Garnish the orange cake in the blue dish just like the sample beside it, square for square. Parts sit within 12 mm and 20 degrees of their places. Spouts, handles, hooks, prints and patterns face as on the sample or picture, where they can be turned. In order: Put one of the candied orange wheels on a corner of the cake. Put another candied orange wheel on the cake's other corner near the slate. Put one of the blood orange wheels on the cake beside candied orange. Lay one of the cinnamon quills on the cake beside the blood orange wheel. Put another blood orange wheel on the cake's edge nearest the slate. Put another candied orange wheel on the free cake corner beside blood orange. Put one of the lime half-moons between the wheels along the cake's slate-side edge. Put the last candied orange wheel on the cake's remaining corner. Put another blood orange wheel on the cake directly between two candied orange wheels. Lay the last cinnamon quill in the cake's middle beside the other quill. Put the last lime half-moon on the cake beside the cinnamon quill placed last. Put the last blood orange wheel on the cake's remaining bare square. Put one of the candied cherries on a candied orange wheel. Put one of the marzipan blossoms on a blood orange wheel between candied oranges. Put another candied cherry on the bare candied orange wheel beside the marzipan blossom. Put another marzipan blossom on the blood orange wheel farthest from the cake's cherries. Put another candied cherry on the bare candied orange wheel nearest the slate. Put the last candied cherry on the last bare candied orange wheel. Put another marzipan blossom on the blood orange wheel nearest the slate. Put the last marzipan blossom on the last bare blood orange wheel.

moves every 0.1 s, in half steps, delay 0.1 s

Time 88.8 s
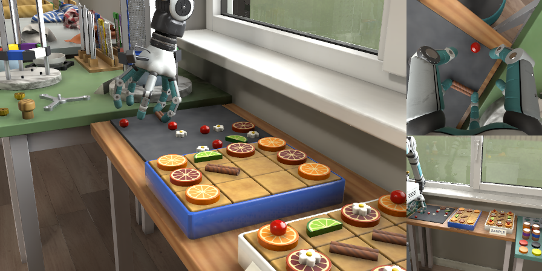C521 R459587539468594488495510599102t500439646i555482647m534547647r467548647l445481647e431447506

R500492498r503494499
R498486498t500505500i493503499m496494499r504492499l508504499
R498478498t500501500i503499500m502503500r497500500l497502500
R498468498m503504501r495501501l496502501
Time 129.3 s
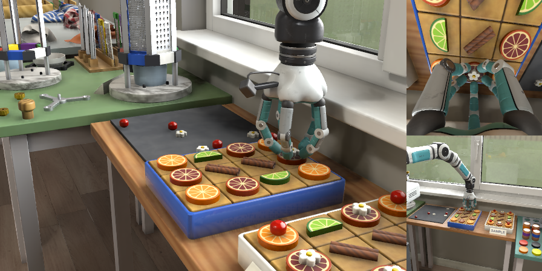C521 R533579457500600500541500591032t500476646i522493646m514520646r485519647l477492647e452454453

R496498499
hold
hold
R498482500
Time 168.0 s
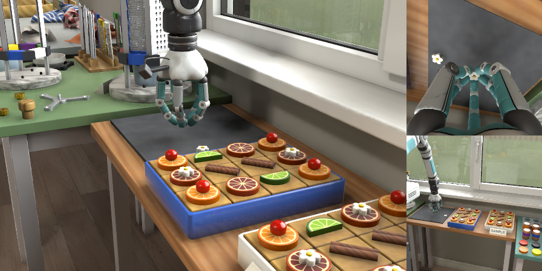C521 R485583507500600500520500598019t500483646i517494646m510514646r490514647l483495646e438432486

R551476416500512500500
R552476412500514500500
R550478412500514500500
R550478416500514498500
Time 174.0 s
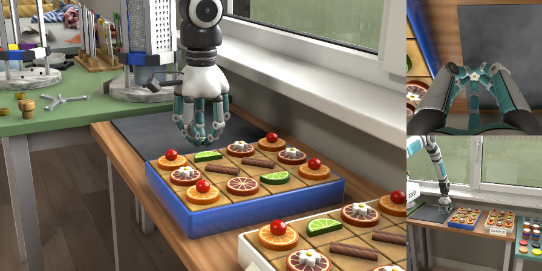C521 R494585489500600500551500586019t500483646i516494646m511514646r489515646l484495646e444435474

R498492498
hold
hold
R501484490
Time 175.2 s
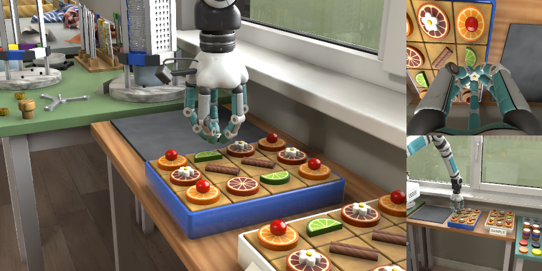C521 R502574460500600500546500589019t500483646i517494646m511514646r489514646l484495646e444427457

R521494406500494500500
R519496414498494500500
R516498423498496500500r502495498l506501497
R515502435
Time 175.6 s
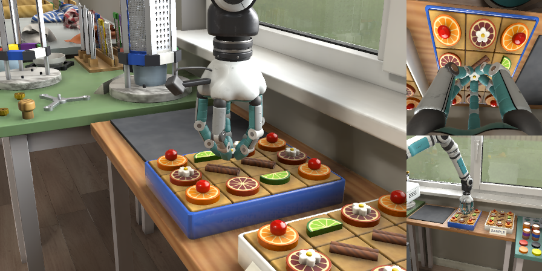C521 R507573440500600500543500591019t500483646i517494646m511514646r489514646l484495646e445429445

R513508445500498500500
R509514461
R505518474498498500500
R502516486
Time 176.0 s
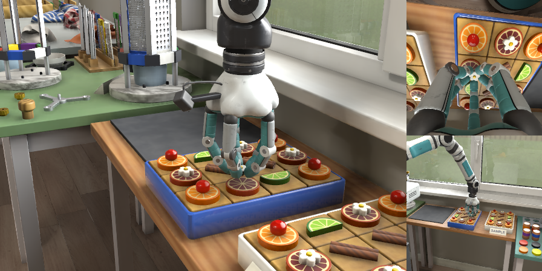C521 R509576429499600501541500591019t500483646i517494646m510514646r489514646l484495646e446433438

R499514496t500503499i496501498m498497498r502496498l505501498
R498506500500500498500t500501499i499500499m499499499r501499499l502500499
Rt500499500i501500500m500501500r500501500l499500500
Rr499501500
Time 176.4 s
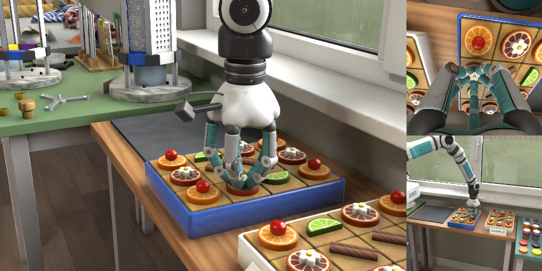C521 R510579428500600500541500591020t500483646i517494646m511515646r489515647l484494647e447436437

Rt500499500i501500500m501501500l499500500
Rt500499500r499501500
Rt500497500i503499500m502502500r498502500l497499500
Rt500495500i505498500m503504500r498504500l495498500
hold
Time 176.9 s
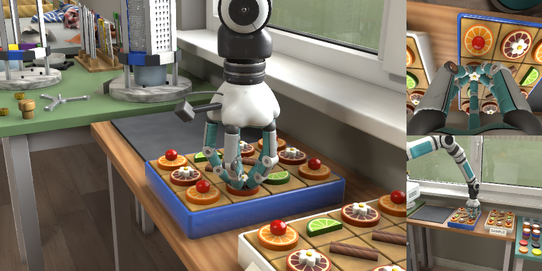C521 R510579428500600500541500591024t500481646i519494646m512516647r488516647l482494647e447436437

Rt500497500
hold
hold
hold
R498480502
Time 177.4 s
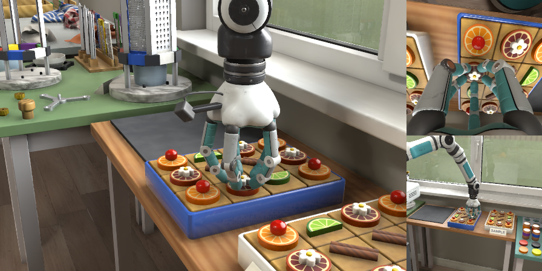C521 R510579428500600500541500591032t500476646i523492646m514520647r486520647l477492647e447436437

R498460502
R494434501
R484414502t500498501i502500501m501501500r499502500l498500500
R467406504t500494501i505499501m503504500r497504500l494498500
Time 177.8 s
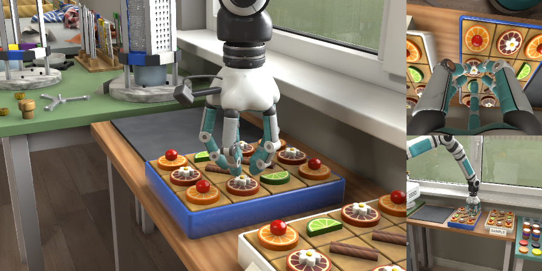C521 R509571428500600500541500591032t500476646i523492646m515520647r486520647l477492647e445429438

R451410506t500491500i508498500m505507500r495507500l491497500
R440426508t500489500i510497500m506509500r493509500l489497500
R438444510t500489500i511496500m507510500r493510500l489497500
R451462508t500492500i509497500
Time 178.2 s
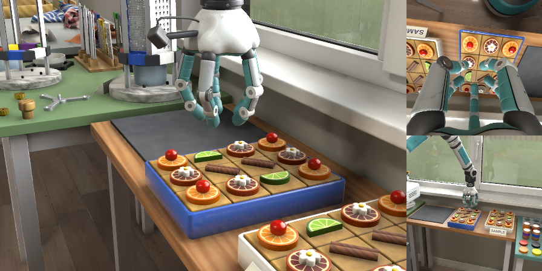C521 R500552429501600500541500591047t500468647i530491646m519525647r482526647l470490647e434411439

R467476504l495498500
R484488502
hold
hold
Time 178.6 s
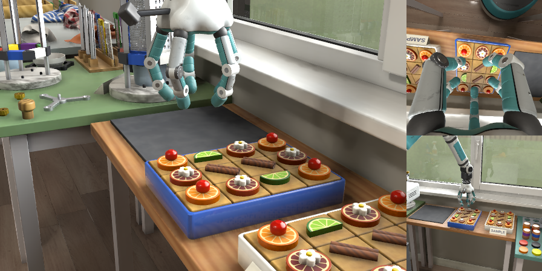C521 R492546431500600500541500591064t500460647i538488647m523532647r477532647l462488647e429404440

hold
hold
hold
hold
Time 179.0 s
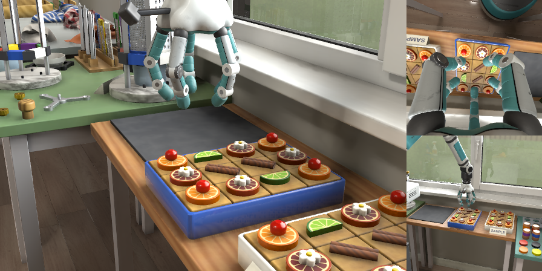C521 R492546431500600500541500591064t500460647i538488647m524533647r477533647l462487647e429404440

hold
hold
hold
hold
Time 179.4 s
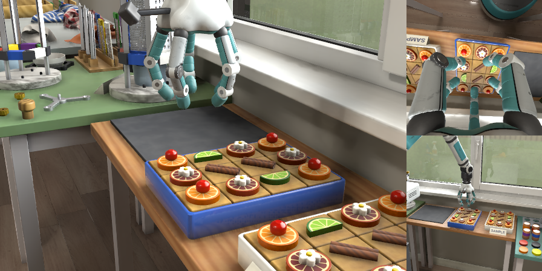C521 R492546431500600500541500591065t500460647i538488647m524533647r477533647l462487647e429404440

done
